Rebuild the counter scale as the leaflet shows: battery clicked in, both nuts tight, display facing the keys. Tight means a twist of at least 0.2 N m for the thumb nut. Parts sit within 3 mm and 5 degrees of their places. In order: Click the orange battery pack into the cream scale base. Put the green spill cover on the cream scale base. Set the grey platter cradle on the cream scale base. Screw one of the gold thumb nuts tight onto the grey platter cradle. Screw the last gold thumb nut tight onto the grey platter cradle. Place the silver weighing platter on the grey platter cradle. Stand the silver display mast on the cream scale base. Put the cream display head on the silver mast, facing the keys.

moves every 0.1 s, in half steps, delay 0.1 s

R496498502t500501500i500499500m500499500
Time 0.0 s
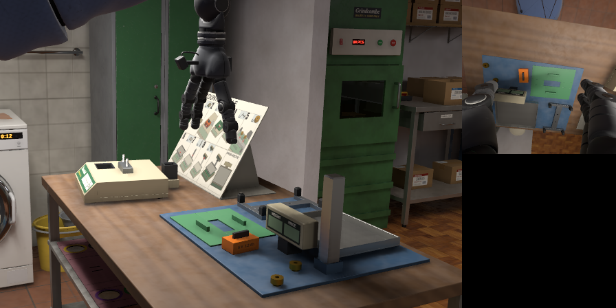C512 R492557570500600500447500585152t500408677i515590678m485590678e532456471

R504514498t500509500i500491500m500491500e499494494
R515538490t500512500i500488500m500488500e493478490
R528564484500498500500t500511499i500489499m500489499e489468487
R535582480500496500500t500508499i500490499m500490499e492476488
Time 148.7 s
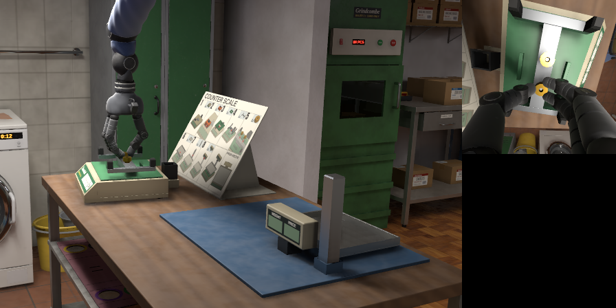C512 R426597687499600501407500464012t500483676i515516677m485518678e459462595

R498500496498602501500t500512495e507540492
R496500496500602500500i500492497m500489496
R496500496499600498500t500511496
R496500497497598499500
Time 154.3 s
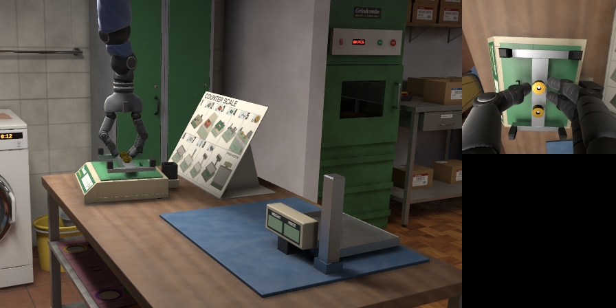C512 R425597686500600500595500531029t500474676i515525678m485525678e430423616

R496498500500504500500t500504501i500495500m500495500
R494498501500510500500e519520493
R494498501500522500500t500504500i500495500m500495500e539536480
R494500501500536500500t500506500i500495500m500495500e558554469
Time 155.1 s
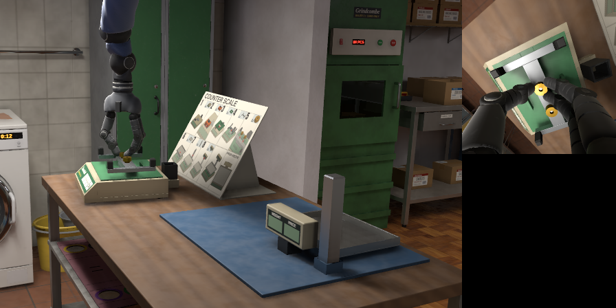C512 R424596687499600500597501477015t500481677i515518678m485519678e446437606

R497498504497610499500t500519491i500485494m500484494
R499498503499610498500t500524489i500482493m500481493
R501498502499608498500t500523489
R501498502500606500500e519548484
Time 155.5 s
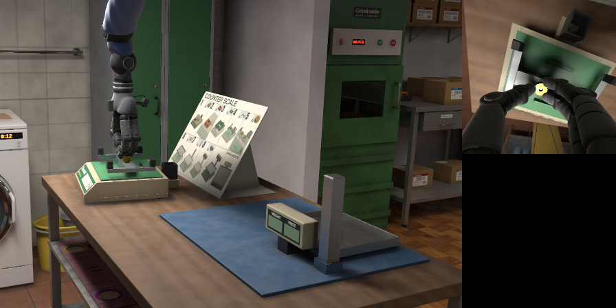C512 R424597688500600500541500409011t500483676i515516677m485517678e454452600

R501498502500604500500
R502498499499604498500
R502498499499602498500e513544487
R502498499500594500500e507530492
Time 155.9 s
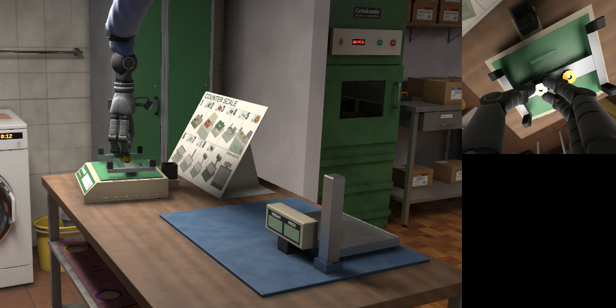C512 R425597688500600500466500406011t500483676i515516677m485517678e458461596

R499498498500590500500
R499498498499594498500
R498498496499598498500e508544489
R498498496500588500500
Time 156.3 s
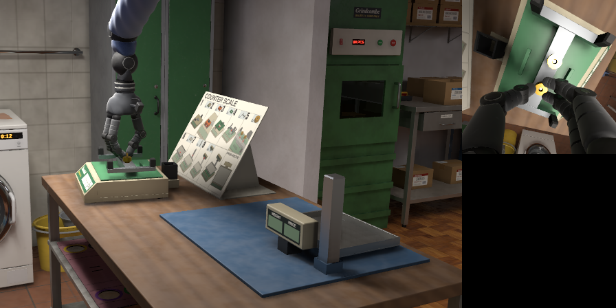C512 R425597687500600500413500450011t500483676i515516677m485517678e460468593

R498498496500572500500
R498498496498560501500e498498505
R496498497497558499500e493486513
R496498497499558498500
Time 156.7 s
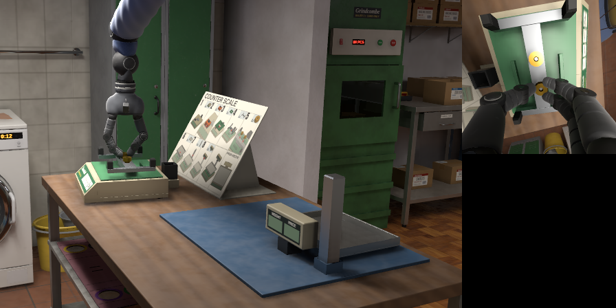C512 R426597687499600500400499497011t500483676i515516677m485517678e461470592

R496498497499558498500
R496498497500558500500e498498505
R495498498500558500500e496486509
R495498498499558498500
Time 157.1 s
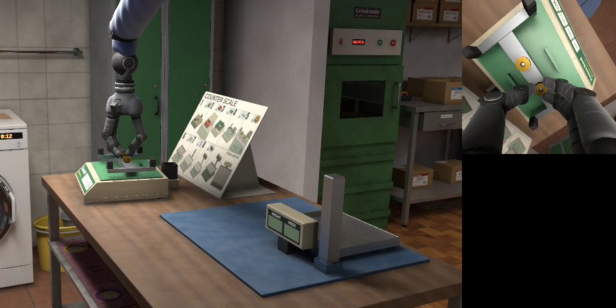C512 R425597686500600500408499540011t500483676i515516677m485517678e461470592

R495498498499558498500e498508501
R495498498500558500500
R495498498500560500500e498500505
R495498498498560501500e494482510
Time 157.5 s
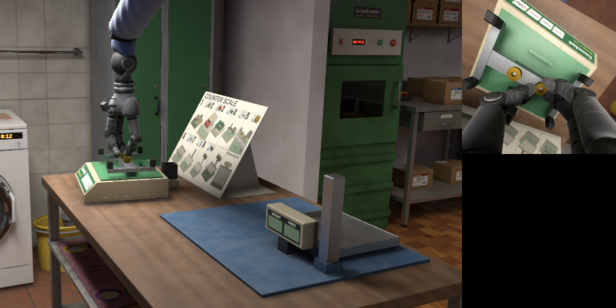C512 R425597686500600501433499575011t500483676i515515677m485518678e461471591

R494498501498558501500m500480492
R496498502500496500500e499508503
Ri500487494m500478491
hold
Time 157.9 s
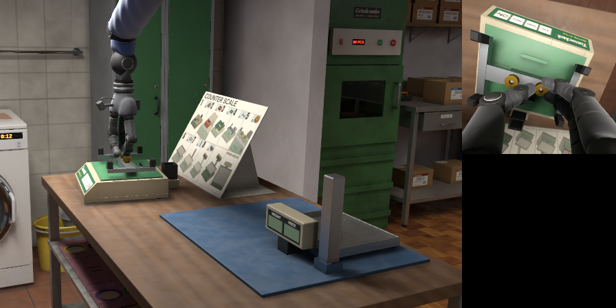C512 R425597686500600501441499581011t500483676i515515677m485519678e461470592

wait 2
R498496501t500519491i500488495m500482493
R498490501t500508497i500495498m500492497
R498482501t500499500i500501500m500501500
R498472501t500498500i500502500m500502500
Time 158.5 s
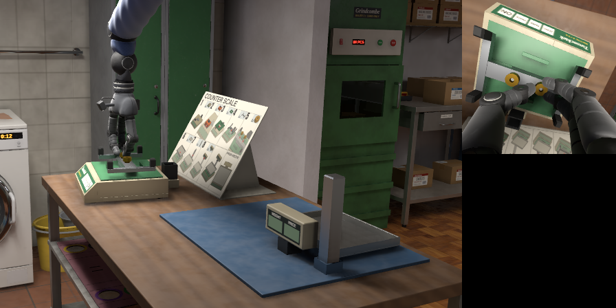C512 R425596686499600500441499580013t500482676i515516678m485519678e461470591

R498460501t500497500i500502500m500502500
R499456498t500493500i500507500m500506500
R513454491500496500500t500485500i500516500m500514499e507460487
R531458478500492500500t500479500i500523500m500520499e509436482
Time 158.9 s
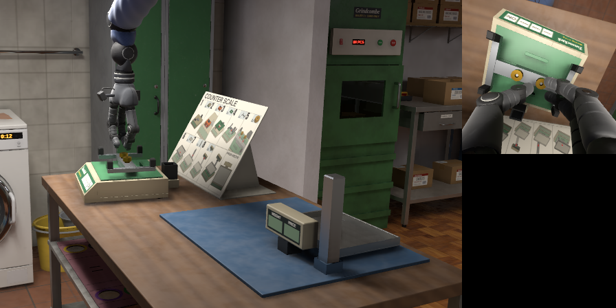C512 R426587685500600501440499580028t500474676i515523677m485526678e463463589

R556466459500486500500t500475501i500527501m500525500e521438461
R575474445500480500500t500474500i500527500m500526500e529456446
R582488437498476501500t500473500i500527500m500527500
R588486438500474500500t500478500i500522500m500521500
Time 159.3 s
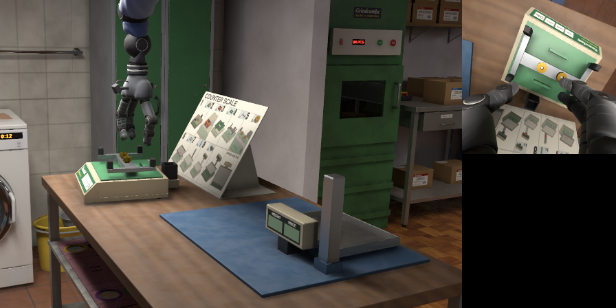C512 R439582676500600501431499573085t500445677i515552678m485553678e467454582

R585496438500474500500
R584496440499476498500
R584496440499476498500
R586498439499476498500
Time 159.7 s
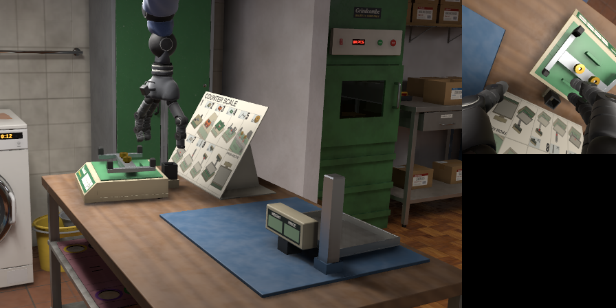C512 R460581661500600501417500556119t500428677i515570678m485570678e475449563

R585498438499476498500
R587498437499474498500
R585496438500474500500
R583496438500476500500
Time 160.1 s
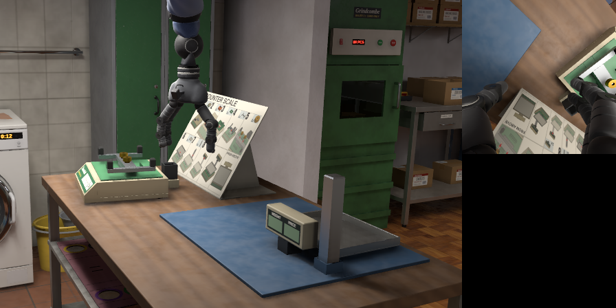C512 R480581648500600501408500539119t500428677i515570678m485570678e479447549

R586496439499476498500e510488453
R586498439499476498500e507488461
R584498440499476498500
R586496439499476498500
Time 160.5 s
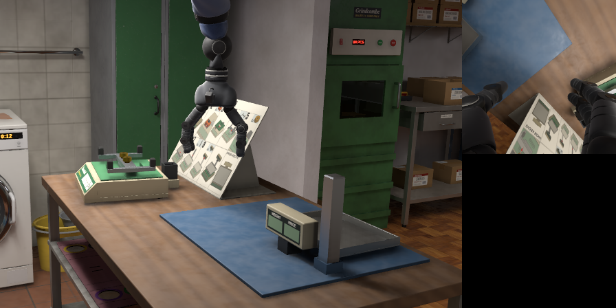C512 R496582636500600500403500524119t500428677i515570678m485570678e481444541

R585496438499476498500
R585496438499476498500e508514458
R585496438501476497500e512534452
R583498438499476498500e509530460
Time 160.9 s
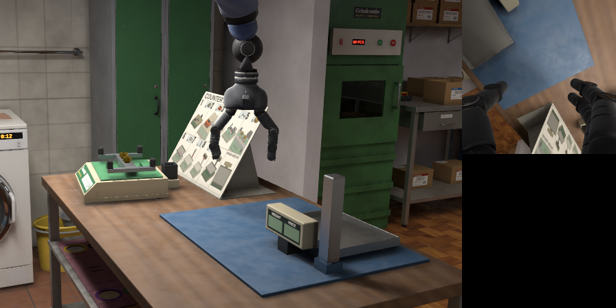C512 R518581621500600500400500503119t500428677i515570678m485570678e483446528

R585496438499474498500e505518475
R584496440499474498500e505526475
R586496439499476498500e505526478
R585498438499476498500e504522489
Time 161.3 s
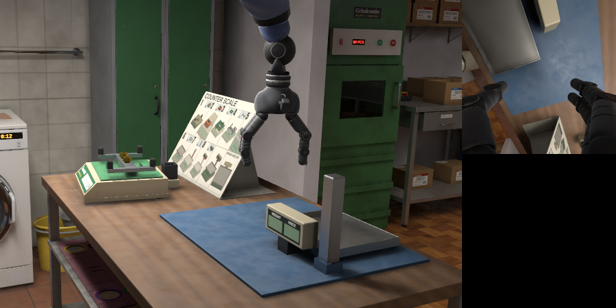C512 R537581608500600500401500484119t500428677i515570678m485570678e484450521

R585502438499476498500e504530489
R584510440501476497500e504540500
R581524442499476498500e504550504
R576536447498476496500e504558518
